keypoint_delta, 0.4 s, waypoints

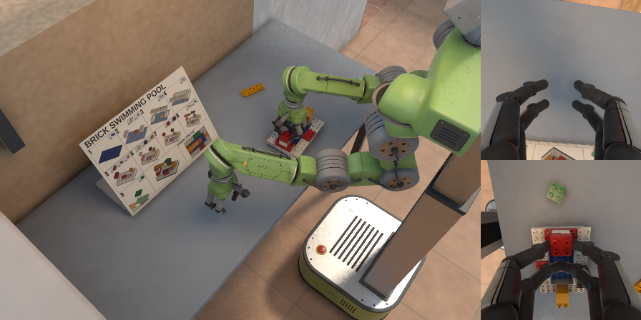R 172 1165 915, 0 100 0, -82 0 57, 24, tips 19 -19 146, 18 21 146, -18 4 141, -18 -5 141. L -47 1180 652, 0 100 0, -57 0 -82, 39, tips 19 27 147, 18 -28 146, -18 -27 146, -18 27 146. Base. Camera 1249, 0 82 57, 100 0 0

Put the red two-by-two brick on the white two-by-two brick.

R501512500488500508512500491t500535480i500450466m500469477r500531477 L500500500497500497503500504i500500500m500500500r500500500 B500500500
